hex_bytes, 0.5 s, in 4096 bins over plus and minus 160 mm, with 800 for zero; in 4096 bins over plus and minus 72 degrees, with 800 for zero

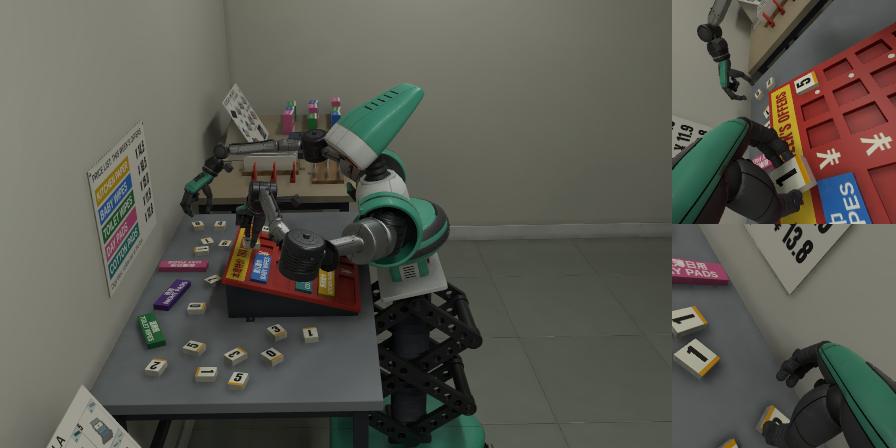R -495 884 2121, -2 100 -1, -85 -2 -52, 47, tips 15 16 124, 23 78 126, 6 78 125, -10 40 66, -22 39 59. L -258 808 1719, -22 98 -1, 24 4 -97, 31, tips 15 -24 124, 24 -69 125, 6 -70 125, -10 -43 56, -22 -42 51. Base. Camera 967, -1 41 91, 100 2 0

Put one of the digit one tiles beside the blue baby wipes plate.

70579F91B81180B8B982B800800800800800800800800800800800800800800800A9E5FB8C380F7C995ED527FD8398118037E68038047F1805800800800800800800800800800
